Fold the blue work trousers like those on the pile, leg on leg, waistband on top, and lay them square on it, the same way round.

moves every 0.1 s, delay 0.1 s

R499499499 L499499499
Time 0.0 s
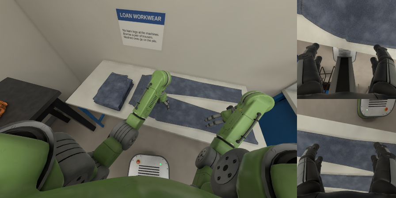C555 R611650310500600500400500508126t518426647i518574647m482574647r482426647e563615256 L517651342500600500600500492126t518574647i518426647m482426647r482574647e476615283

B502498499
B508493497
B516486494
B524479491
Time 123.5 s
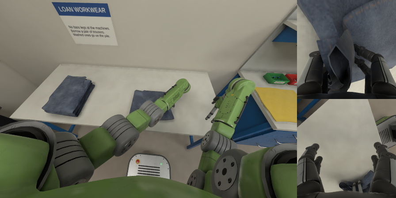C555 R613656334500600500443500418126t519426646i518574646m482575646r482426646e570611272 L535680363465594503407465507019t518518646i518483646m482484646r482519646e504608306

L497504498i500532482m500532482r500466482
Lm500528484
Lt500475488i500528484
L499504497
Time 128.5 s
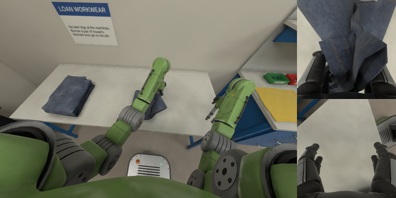C556 R613656334500600500443500418126t519426646i518574646m482575646r482426646e571611271 L514648364493600500401493509009t518514645i518489644m482490644r482516645e482611301

L484489500500500497500
L484489501
L484489501499499498500
L485490501499499497500
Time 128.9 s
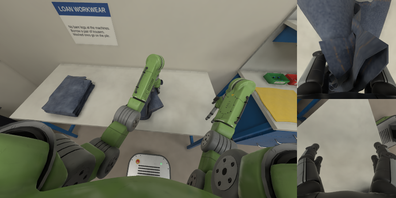C556 R613656334500600500443500418126t519426646i518574646m482575646r482426646e571611271 L508644365497600500400497509009t518514645i518489644m482490644r482516645e478609300

L488491500
L490493500500500499500
L494495499
hold
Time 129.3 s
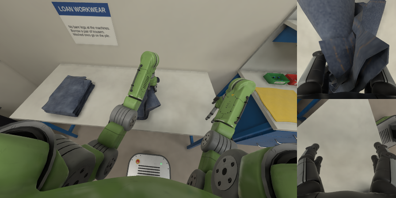C556 R613656333500600500443500418126t519426646i518574646m482575646r482426646e571611271 L503641365500600500400500508009t518514645i518489644m482490644r482516645e474606299

hold
hold
hold
hold
R499497499 L499496499
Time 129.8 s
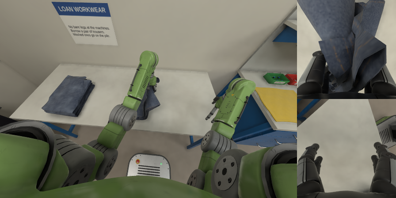C556 R613656333500600500443500418126t519426646i518574646m482575646r482426646e571611271 L503641365499600500400500508009t518514645i518489644m482490644r482516645e474606299

R499492499e500493501 L499491499e500492501
R499485499e500486501 L499484499e500485501
R499479498e500480501 L499477499e500479501
R499474498e501477501 L499472498e500474501
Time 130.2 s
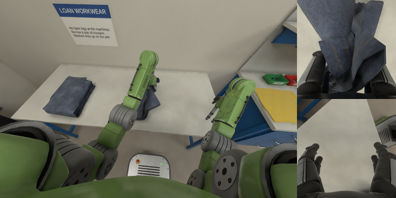C556 R613655333500600500443500418126t519426646i518574646m482575646r482426646e571611271 L503641365499600499400499508009t518514645i518489644m482490644r482516645e474605299

R499470498e501474502 L499469498e500471502
R499471499e501474502 L499470499500500499500e500473502
R499475499e500476501 L499473499e500475502
R499477499e500477501 L499474499e500476502
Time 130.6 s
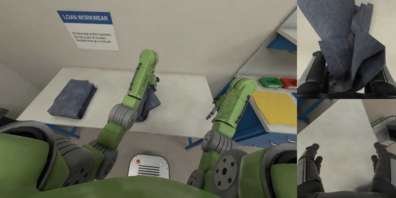C556 R613654333500600500442500418126t519426646i518574646m482575646r482426646e571611271 L503639366500600500400500508009t518514645i518489644m482490644r482516645e474605299

R499477499e500477501 L499475499e500476501
R499476499e500477501 L499474499e501476502
R499476498e500477501 L499475498e501476501
R499475498e500477501 L499474498e501476501
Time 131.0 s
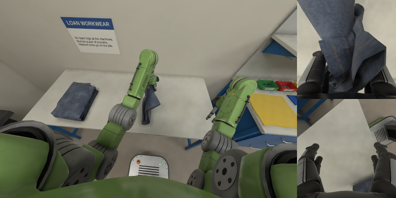C556 R613654333500600500443500418126t519426646i518574646m482575646r482426646e571611271 L503639366500600500400500508009t518514645i518489644m482490644r482516645e474605299

R499477498e500478501 L499475498e501476502
R499478499e500479502 L498476499e501477502
R498481499e500481501 L498479499e500480502
R498486499e500484501 L499485499e500485501
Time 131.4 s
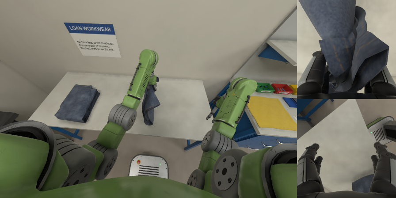C556 R613654333500600500443500418126t519426646i518574646m482575646r482426646e571611271 L503639366500600500400500508009t518514645i518489644m482490644r482516645e474605299

Re500492500 L499492498e500491501
Re500497501 L499496498e501499501
Re500500501 Le500499502
hold
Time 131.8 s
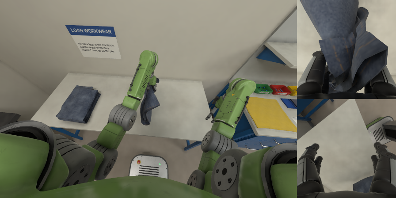C556 R613655333500600500443500418126t519426646i518574646m482575646r482426646e571610271 L503640365500600500400500508009t518514645i518489644m482490644r482516645e474605299

hold
R499498498
hold
hold
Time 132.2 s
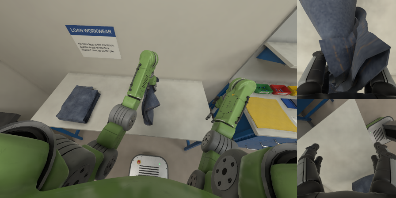C556 R613655333500600500443500418126t519426646i518574646m482575646r482426646e571610271 L503640365500600500400500508009t518514645i518489644m482490644r482516645e474605299

hold
hold
hold
hold
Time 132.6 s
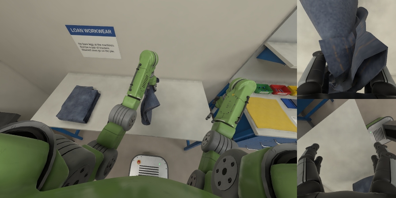C556 R613655333500600500443500418126t519426646i518574646m482575646r482426646e571610271 L503640365500600500400500508009t518514645i518489644m482490644r482516645e474605299

hold
hold
hold
hold
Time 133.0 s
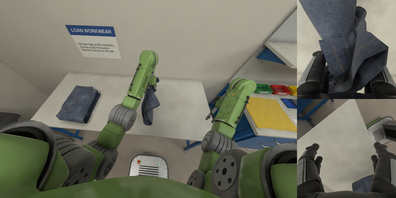C556 R613655333500600500443500418126t519426646i518574646m482575646r482426646e571610271 L503640365500600500400500508009t518514645i518489644m482490644r482516645e474605299

hold
hold
hold
hold
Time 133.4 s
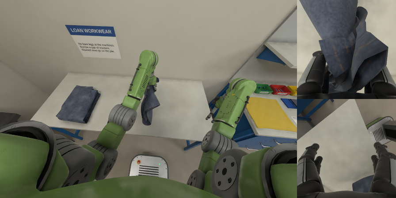C556 R613655333500600500443500418126t519426646i518574646m482575646r482426646e571610271 L503640365500600500400500508009t518514645i518489644m482490644r482516645e474605299

hold
hold
hold
hold
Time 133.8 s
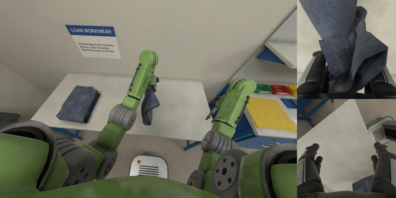C556 R613655333500600500443500418126t519426646i518574646m482575646r482426646e571610271 L503640365500600500400500508009t518514645i518489644m482490644r482516645e474605299

hold
hold
hold
hold
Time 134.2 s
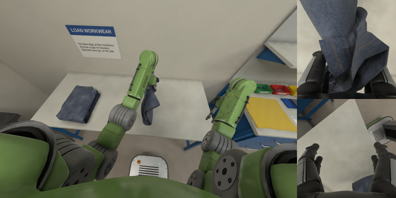C556 R613655333500600500443500418126t519426646i518574646m482575646r482426646e571610271 L503640365500600500400500508009t518514645i518489644m482490644r482516645e474605299

hold
hold
hold
hold
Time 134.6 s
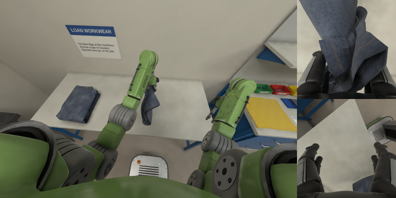C556 R613655333500600500443500418126t519426646i518574646m482575646r482426646e571610271 L503640365500600500400500508009t518514645i518489644m482490644r482516645e474605299

hold
hold
hold
hold
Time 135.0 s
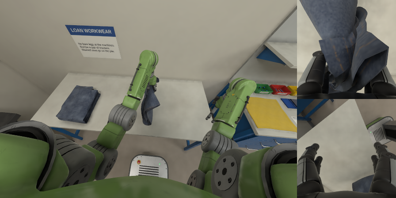C556 R613655333500600500443500418126t519426646i518574646m482575646r482426646e571610271 L503640365500600500400500508009t518514645i518489644m482490644r482516645e474605299

hold
hold
hold
hold
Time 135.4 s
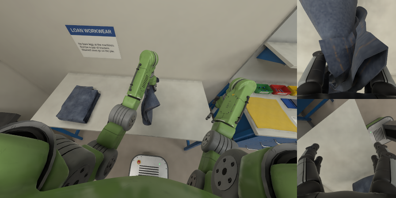C556 R613655333500600500443500418126t519426646i518574646m482575646r482426646e571610271 L503640365500600500400500508009t518514645i518489644m482490644r482516645e474605299

hold
hold
hold
hold
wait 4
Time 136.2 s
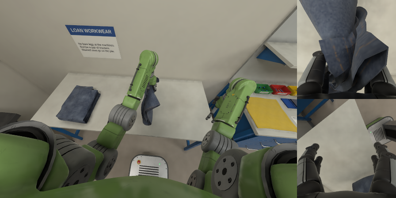C556 R613655333500600500443500418126t519426646i518574646m482575646r482426646e571610271 L503640365500600500400500508009t518514645i518489644m482490644r482516645e474605299

hold
hold
L497497499500498500500
L495497500500496500500
L493497502501493500500
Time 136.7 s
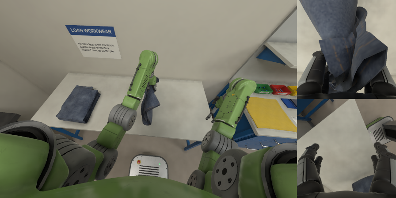C556 R613655333500600500443500418126t519426646i518574646m482575646r482426646e571610271 L502640366500600500400500506009t518514645i518489644m482490644r482516645e474605299

L492497502501490499500e497499501
L491497502501489499500e496497501
L491497501501489499500e496497501
L491497501501489500500e496497500
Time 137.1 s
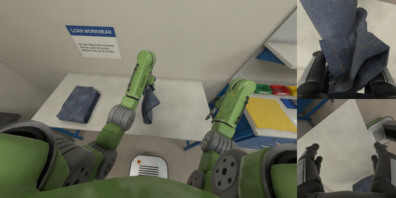C556 R613656333500600500443500418126t519426646i518574646m482575646r482426646e571611271 L499641367500600501400501493009t518514645i518489644m482490644r482516645e473606299

L491497501501489500500
L491497501501489499500
L491497500501489499500
L491496500501489500500
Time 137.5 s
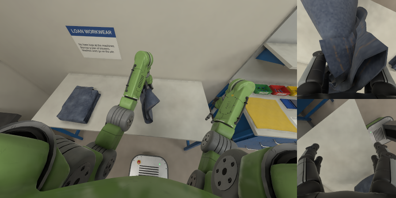C556 R613657333500600500443500418126t519426646i518574646m482575646r482426646e571611271 L496641368501600503403501476009t518514646i518489644m482490644r482516645e471607298

L491497500500489500500
L490497500500489499500
L490496499501489499500
L491496499501489500500
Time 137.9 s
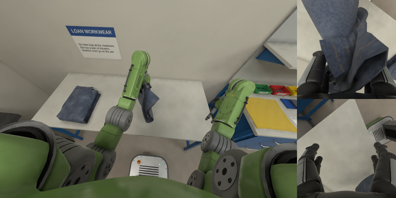C556 R613656333500600500443500418126t519426646i518574646m482575646r482426646e571611270 L492641369501600504408502461009t518515646i518490644m482490644r482516645e469608298

L491496499501488500500
L491496499501488500500
L491497499501489499500
L491497499501489499500
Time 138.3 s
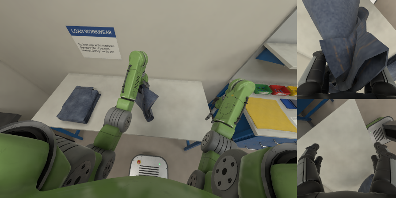C556 R613656333500600500443500418126t519426646i518574646m482575646r482426646e571611271 L489641369500600505414503448009t518515646i518490644m482490644r482516645e468609298

L491496499502489499500
L491495498503489498500r500467482
L490495498503490498500t501476488
L490495497503490498500
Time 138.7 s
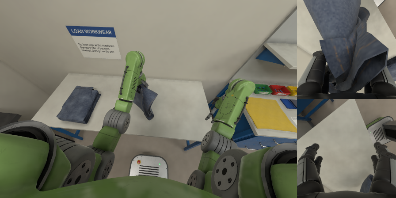C556 R613656333500600500443500418126t519426646i518574646m482575646r482426646e571611270 L486640369501600508423506436009t518515646i518490644m482490644r482516645e467611297

L491493497503489498500
L491493496503489498500m500529483
L491493496503490498500
L491493495503490498500
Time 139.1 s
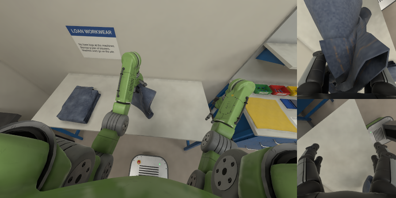C556 R613656333500600500443500418126t519426646i518574646m482575646r482426646e571611271 L482638368502599513434511426009t518514646i518490644m482490644r482516645e465613295

L491491495503489498500
L491491494503489498500
L491491494504489498500r500466482
L490491494504489498500
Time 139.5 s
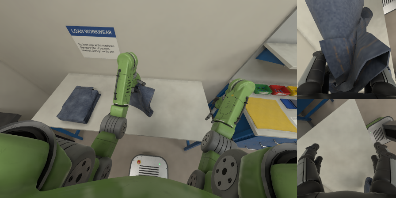C556 R613656333500600500443500418126t519426646i518574646m482575646r482426646e571611271 L479636367503598518446516418009t518514646i518490644m482490644r482516645e463614292

L489490494503490498500
L489490494503490498500i500529483
L489490493503489498500
L488488493504489498500
